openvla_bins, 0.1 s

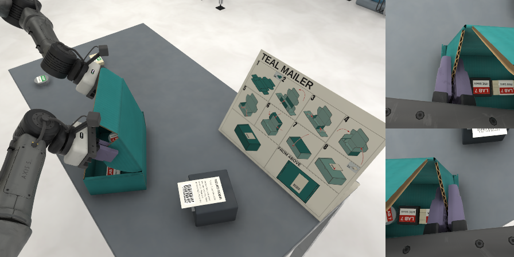R -205 61 729, 74 32 59, 25 68 -68, 3. L -235 -110 889, 76 43 49, -1 75 -66, 3. Base. Camera 751, 0 -68 -73

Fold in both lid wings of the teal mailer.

124 128 132 136 147 135 0 125 133 128 123 122 107 1 128 128 128
